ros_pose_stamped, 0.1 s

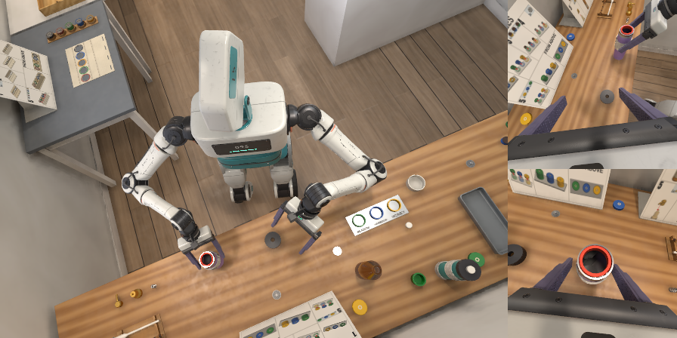R 504 -197 114, 52 20 -83, 36 -93 0, 96. L 450 132 260, 36 -40 -85, -75 -66 0, 128. Base. Camera 584 133 1389, -34 -9 -94, 6 99 -12
right_pose: {position: {x: 0.5042, y: -0.1968, z: 0.1138}, orientation: {x: -0.941, y: -0.177, z: -0.285, w: 0.051}}
right_gripper: {position: 0.0963}
left_pose: {position: {x: 0.4501, y: 0.1318, z: 0.2599}, orientation: {x: 0.875, y: -0.396, z: 0.255, w: 0.112}}
left_gripper: {position: 0.1280}
base: {forward: 0.0000, left: 0.0000, turn_left: 0.000}

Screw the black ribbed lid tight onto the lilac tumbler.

right_pose: {position: {x: 0.4904, y: -0.2031, z: 0.1463}, orientation: {x: -0.941, y: -0.177, z: -0.285, w: 0.050}}
left_pose: {position: {x: 0.4788, y: 0.1543, z: 0.2608}, orientation: {x: 0.893, y: -0.349, z: 0.266, w: 0.098}}
base: {forward: -0.0002, left: 0.0000, turn_left: 0.000}
